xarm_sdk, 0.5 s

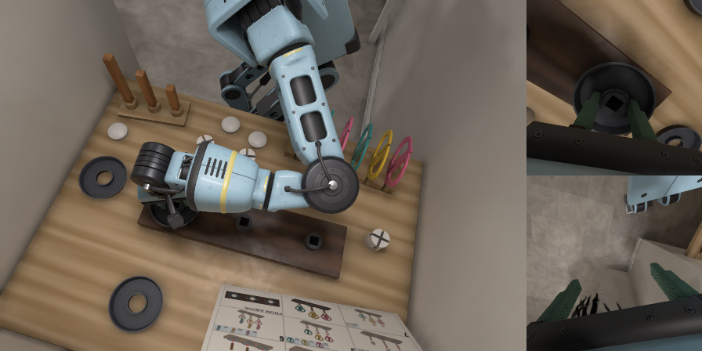R 255 -338 399, 0 0 -100, 0 100 0, 110. L 313 477 68, 0 0 -100, 100 -4 0, 44. Base. Camera 205 744 834, -14 -36 -92, -98 19 7
right.set_servo_cartesian([255.2, -337.7, 399.3, -180.0, 0.0, 179.9])
right.set_gripper_position(850)
left.set_servo_cartesian([312.6, 476.7, 68.3, 179.9, 0.0, 87.7])
left.set_gripper_position(340)
base.move(0.0, 0.0, 0.0)

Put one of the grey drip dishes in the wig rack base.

right.set_servo_cartesian([255.2, -337.6, 399.3, -180.0, 0.0, 179.9])
left.set_servo_cartesian([312.5, 476.7, 55.6, 179.9, -0.1, 87.6])
left.set_gripper_position(265)
base.move(0.1, -0.1, 0.0)
